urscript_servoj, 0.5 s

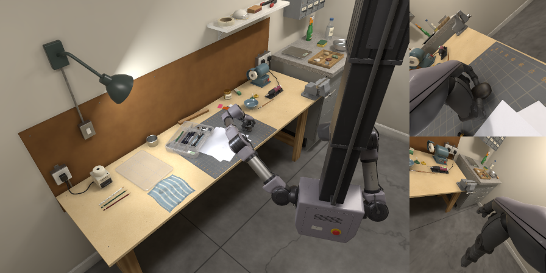R joints 141 -15 11 4 -115 16, 508 -104 369, 0 0 -100, 100 0 0, 96, tips 15 -12 123, 26 105 124, 5 106 125, -16 106 122, -40 102 103. L joints -30 132 62 -7 61 114, 567 491 16, 0 0 -100, -84 55 0, 17, tips 15 -23 108, 23 -67 110, 5 -44 70, -11 -40 61, -27 -38 55. Torso joints 112. Base. Camera -1059 239 1293, 73 26 -63, 27 -96 -7
servoj([2.4633, -0.2539, 0.1928, 0.0683, -2.0017, 0.2745]) # right
rq_move(0) # right
set_thumb([0.015, -0.012, 0.123]) # right
set_index([0.026, 0.105, 0.124]) # right
set_middle([0.005, 0.106, 0.125]) # right
set_ring([-0.016, 0.106, 0.122]) # right
set_little([-0.040, 0.102, 0.103]) # right
servoj([-0.5314, 2.3069, 1.0765, -0.1194, 1.0662, 1.9919]) # left
rq_move(210) # left
set_thumb([0.015, -0.023, 0.108]) # left
set_index([0.023, -0.067, 0.110]) # left
set_middle([0.005, -0.044, 0.070]) # left
set_ring([-0.011, -0.040, 0.061]) # left
set_little([-0.027, -0.038, 0.055]) # left
set_torso([0.112])
set_base([0.000, 0.000, 0.0000])

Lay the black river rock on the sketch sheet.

servoj([-0.5261, 2.3321, 1.0259, -0.1046, 1.1226, 2.0027]) # left
rq_move(249) # left
set_thumb([0.016, -0.033, 0.105]) # left
set_index([0.022, -0.056, 0.105]) # left
set_middle([0.005, -0.044, 0.065]) # left
set_ring([-0.011, -0.041, 0.056]) # left
set_little([-0.027, -0.039, 0.052]) # left
set_base([0.000, 0.000, 0.0002])
